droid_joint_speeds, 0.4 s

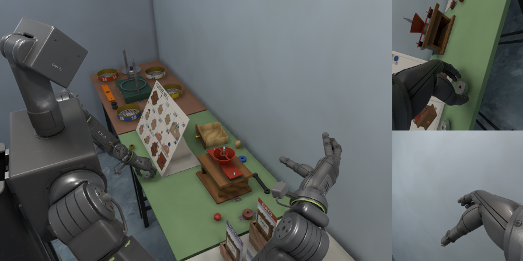R joints 25 38 19 108 98 -54 34, 523 -287 620, 26 96 -6, 89 -21 41, 81, tips 13 -10 103, 18 89 104, 3 90 105, -11 90 102, -24 88 86. L joints 2 71 -63 84 -73 -11 120, 333 456 22, 14 25 -96, -87 49 0, 41, tips 12 -13 104, 20 -66 105, 5 -66 105, -8 -34 55, -18 -33 50. Torso joints 864. Base. Camera 111 -697 1058, 31 76 -57, 91 -41 -5

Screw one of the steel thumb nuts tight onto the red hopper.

[0.00, 0.00, 0.00, 0.00, 0.00, 0.00, 0.00, 0.00, 0.000, 0.000, 0.000, 0.000, 0.000, 0.000, 0.000, 0.000, 0.000, 0.000, 0.000, 0.000, 0.000, 0.000, 0.000, 0.00, 0.00, 0.00, 0.00, -0.01, 0.00, 0.01, 0.59, 0.000, -0.013, 0.000, -0.002, 0.012, 0.000, 0.000, 0.012, 0.000, 0.000, 0.000, 0.000, 0.000, 0.000, 0.000, 0.000, 0.000, 0.000, 0.000]
